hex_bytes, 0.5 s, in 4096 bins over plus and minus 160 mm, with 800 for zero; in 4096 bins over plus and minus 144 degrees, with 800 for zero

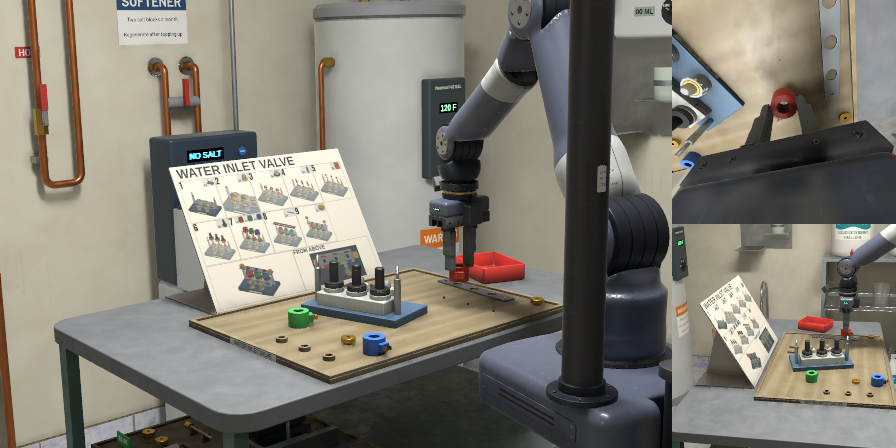R 219 411 1724, 0 100 0, 80 0 60, 35. Base. Camera 501, 0 19 98, 100 2 0

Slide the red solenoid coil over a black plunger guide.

8615AD6788028005BBC5A800800800
